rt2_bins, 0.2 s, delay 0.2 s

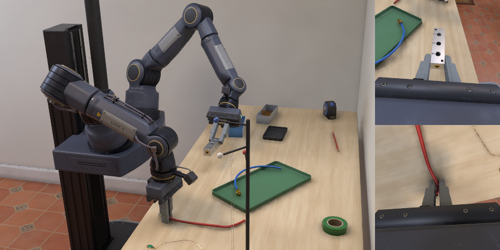R 402 -516 13, 0 0 -100, -21 -98 0, 6. L 450 -138 86, -10 -84 -53, -99 11 0, 25. Camera 818 -1571 734, -29 88 -37, 96 29 -4

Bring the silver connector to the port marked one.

0 128 128 130 128 128 128 255 131 132 130 128 128 131 255
